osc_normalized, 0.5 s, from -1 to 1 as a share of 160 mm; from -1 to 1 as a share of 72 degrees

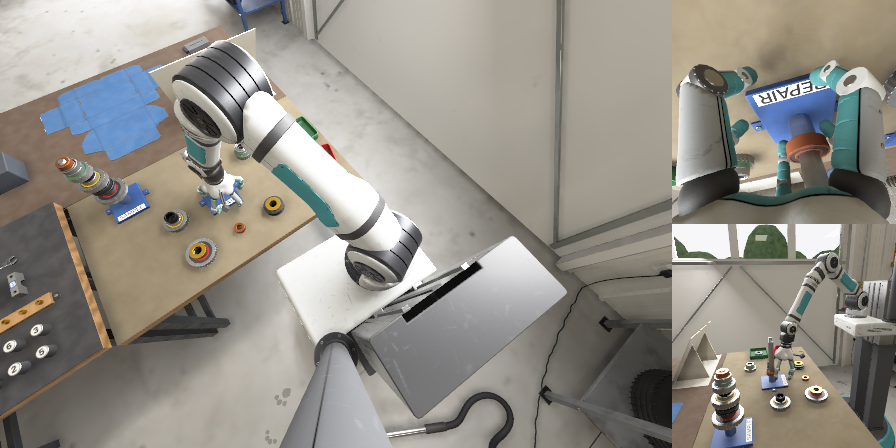R 593 266 840, 20 10 -97, 87 43 22, 101, tips 0 -59 147, 56 -18 147, 34 47 147, -35 47 147, -55 -18 147. Base. Camera -9 158 1644, 32 -21 -92, -53 -85 0

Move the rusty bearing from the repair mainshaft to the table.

[0.018, 0.006, 0.000, 0.010, -0.017, 0.000, -0.24, 0.000, 0.011, 0.005, -0.001, -0.001, 0.001, 0.004, 0.003, 0.001, 0.002, -0.003, 0.001, 0.002, -0.001, 0.000, 0.000, 0.000, 0.000]
